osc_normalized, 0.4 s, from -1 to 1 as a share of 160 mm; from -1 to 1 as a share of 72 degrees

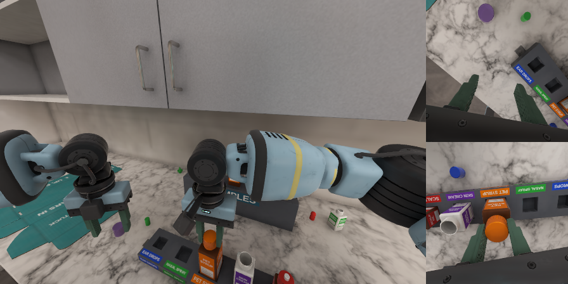R 442 7 136, 0 -1 -100, 25 97 -1, 33. L 462 256 143, 1 0 -100, 20 -98 0, 59. Base. Camera 199 0 470, 94 0 -34, 0 -100 0

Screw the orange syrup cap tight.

[0.012, 0.005, -0.008, -0.004, -0.004, -0.626, 0.47, 0.000, 0.000, 0.000, 0.000, 0.000, 0.000, -0.07, 0.000, 0.000, 0.000]
